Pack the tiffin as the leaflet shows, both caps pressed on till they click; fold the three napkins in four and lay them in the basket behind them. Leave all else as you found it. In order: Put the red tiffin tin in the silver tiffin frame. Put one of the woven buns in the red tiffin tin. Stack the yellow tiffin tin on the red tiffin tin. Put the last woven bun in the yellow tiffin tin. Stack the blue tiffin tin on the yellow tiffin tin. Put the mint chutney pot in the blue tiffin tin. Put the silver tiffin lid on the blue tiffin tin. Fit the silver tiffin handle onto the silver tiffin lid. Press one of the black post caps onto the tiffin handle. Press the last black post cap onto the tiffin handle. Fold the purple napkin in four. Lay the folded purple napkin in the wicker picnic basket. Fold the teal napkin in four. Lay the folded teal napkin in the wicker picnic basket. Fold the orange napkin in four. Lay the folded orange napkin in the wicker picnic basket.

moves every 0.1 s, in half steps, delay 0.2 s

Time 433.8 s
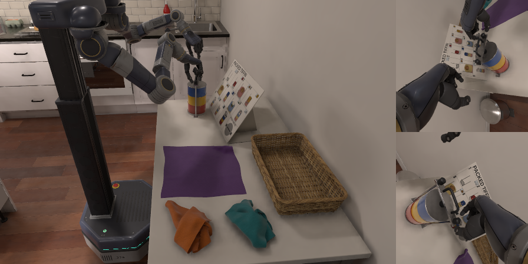C534 R499635574520595476587493548019t515523625i515570626m506544574r490541566l479539559e465616500 L498625631519598509436506576026t515482624i515425626m506457574r490460566l479461559e404603664

R491470441506494504500
R490482433508492505500t501499500i500502500e489514441
R488488433508492505500
R488490433505492506500t501498500
R490490433505492506500t500499500
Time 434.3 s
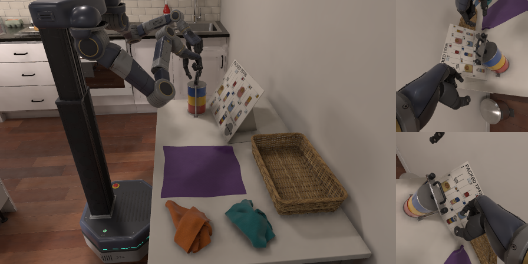C534 R498626563518596481585494552021t515522624i515572626m506544574r490541566l479539559e465617491 L498625631519598509436506576026t515482624i515425626m506457574r490460566l479461559e404603664

R490488435507492507500t500498500i500501500
R490488433507492507500
R490490433506492504500i500502500
R488490433506492504500t500499500e464514455
R490488435507494507500t500499500e464510457
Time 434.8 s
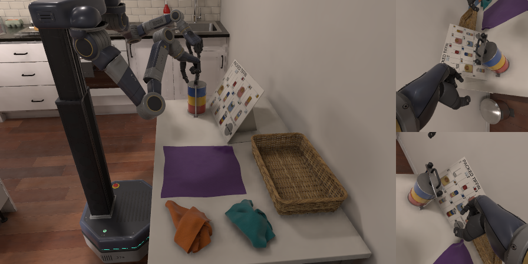C534 R495623545514598489581495558024t515520624i515574626m506544574r490541566l479539559e456624476 L498625631519598509436506576026t515482624i515425626m506457574r490460566l479461559e404603664

R491490439505494506500
R490492449504494504500t500499500
R493494463504496502500
R496496478502498502500
R497498490
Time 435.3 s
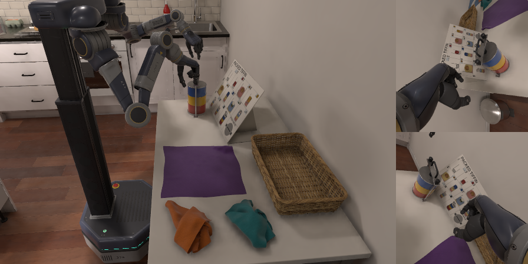C534 R493621529511599496577495563026t515519624i515575626m506544574r490541566l479539559e446627466 L498625631519598509436506576026t515482624i515425626m506457574r490460566l479461559e404603664

hold
hold
hold
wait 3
Lt500501500i500498500m500500501
Lt500507501i501491501m500499511
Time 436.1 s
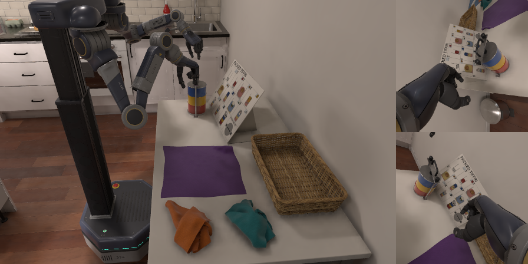C534 R492620526510599496577495564026t515518624i515575626m506544574r490541566l479539559e444628465 L498625631519598509436506576026t515482624i515425626m506457574r490460566l479461559e404603664

Lt500518501i501481501m499488532
Lt500526499i505476499m499458546
Lt501523498i506481498m499445538
Li507488498m501452518
Li504495499m502474503
Lm502489499
